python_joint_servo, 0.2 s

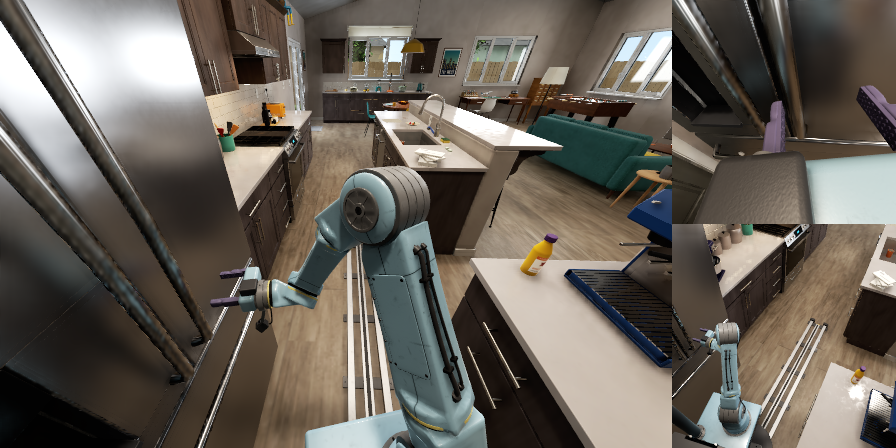R joints -11 29 24 131 -38 -82 36, 388 381 195, 2 100 0, 100 -2 0, 72. Torso joints 542. Base. Head -10 35. Camera 27 169 633, 81 -14 -57, -17 -98 0
arm.servo_j([-0.190, 0.510, 0.412, 2.289, -0.668, -1.432, 0.635])
arm.gripper.move(0.072)
torso.move(0.542)
base.move(0.000, 0.000, 0.000)
head.move(-0.173, 0.611)

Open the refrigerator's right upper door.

arm.servo_j([-0.214, 0.514, 0.420, 2.275, -0.649, -1.411, 0.624])
